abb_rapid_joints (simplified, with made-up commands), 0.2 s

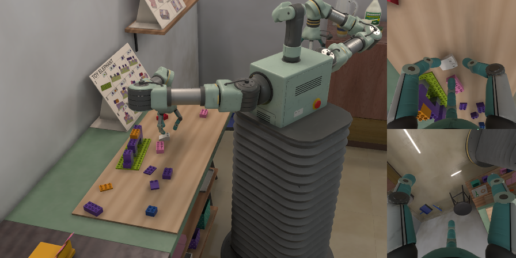R joints 121 90 -88 130 -133 154 91, 261 -429 239, 0 0 -100, 37 93 0, 142, tips 0 -82 147, 71 41 147, -71 41 147. L joints 99 62 -108 120 -120 95 -96, 412 313 64, 0 0 -100, -57 -82 0, 49, tips 0 33 146, 28 -16 147, -28 -16 147. Torso joints 348. Base. Camera -963 1225 1056, 68 -52 -52, -62 -78 -3
T_ROB_R: MoveAbsJ [121.4,90.5,-87.7,130.2,-132.6,154.1,91.4], v10, fine, tool0;
T_ROB_R: g_MoveTo 142.1;
T_ROB_R: Set_thumb [0.0,-81.8,146.7];
T_ROB_R: Set_index [70.7,40.8,146.7];
T_ROB_R: Set_middle [-70.7,40.8,146.7];
T_ROB_L: MoveAbsJ [99.3,62.2,-108.1,120.0,-120.0,94.7,-95.9], v10, fine, tool0;
T_ROB_L: g_MoveTo 49.3;
T_ROB_L: Set_thumb [0.0,33.1,146.4];
T_ROB_L: Set_index [28.0,-16.2,146.8];
T_ROB_L: Set_middle [-28.3,-16.2,146.5];
Set_torso [347.7];
Set_base [0.0,0.0,0.0];

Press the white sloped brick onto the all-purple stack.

T_ROB_L: MoveAbsJ [99.1,62.3,-108.1,119.9,-120.1,94.5,-95.8], v10, fine, tool0;
T_ROB_L: Set_thumb [0.0,32.7,146.5];
T_ROB_L: Set_index [27.8,-15.6,146.7];
T_ROB_L: Set_middle [-28.5,-16.5,146.6];
